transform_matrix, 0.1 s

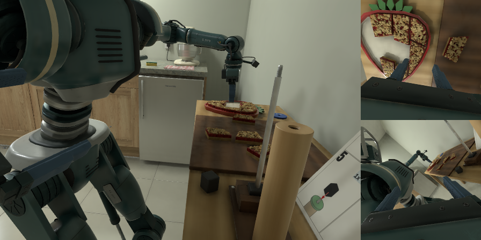R 181 -291 221, 17 98 0, 79 -14 -60, 110. L 367 472 87, 8 5 -100, 0 -100 -5, 62. Base. Camera 397 -499 314, -23 91 -34, 96 26 5
right matrix: 0.589 0.789 0.173 0.181 -0.104 -0.139 0.985 -0.291 0.801 -0.598 0.001 0.221; gripper: 0.110
left matrix: 0.996 0.000 0.084 0.367 -0.004 -0.999 0.053 0.472 0.084 -0.053 -0.995 0.087; gripper: 0.062
base: 0.000 0.000 0.000

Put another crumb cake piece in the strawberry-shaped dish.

right matrix: 0.589 0.789 0.174 0.181 -0.104 -0.139 0.985 -0.292 0.801 -0.598 0.001 0.221
left matrix: 0.977 0.032 0.213 0.376 0.010 -0.994 0.105 0.434 0.215 -0.100 -0.971 0.091; gripper: 0.066
